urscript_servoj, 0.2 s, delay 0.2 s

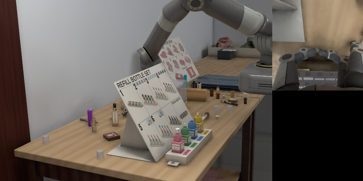R joints -49 57 -50 107 47 54 -48, 577 99 15, 1 0 -100, 100 -1 1, 7, tips 0 -17 158, 30 109 169, 0 13 160, -30 108 170. Torso joints 749. Base. Camera -167 1629 543, 45 -86 -24, -89 -46 -3
servoj([-0.8639, 0.9937, -0.8691, 1.8745, 0.8228, 0.9481, -0.8403])
rq_move(244)
set_thumb([0.000, -0.017, 0.158])
set_index([0.030, 0.109, 0.169])
set_middle([0.000, 0.013, 0.160])
set_ring([-0.030, 0.108, 0.170])
set_torso([0.749])
set_base([0.000, 0.000, 0.0000])

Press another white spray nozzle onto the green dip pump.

servoj([-0.8923, 0.9272, -0.9239, 1.8594, 0.7091, 1.0205, -0.7943])
rq_move(255)
set_thumb([0.000, -0.010, 0.154])
set_index([0.030, 0.100, 0.174])
set_middle([0.000, 0.003, 0.154])
set_ring([-0.030, 0.102, 0.174])
set_base([0.000, 0.000, 0.0003])
